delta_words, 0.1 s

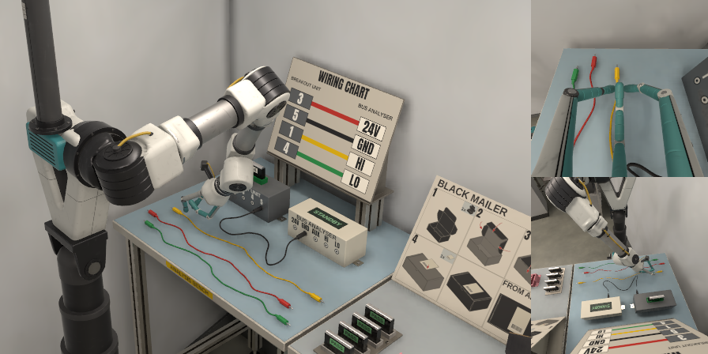R -201 1237 1973, -49 70 51, 87 35 34, 23, tips 0 -15 199, 13 8 200, 20 -11 176. Camera 2122, 1 49 87, 100 -1 0

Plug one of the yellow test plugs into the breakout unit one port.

R left 9 down 6 away 5 tipaway 0 close 1i500500500m500500501
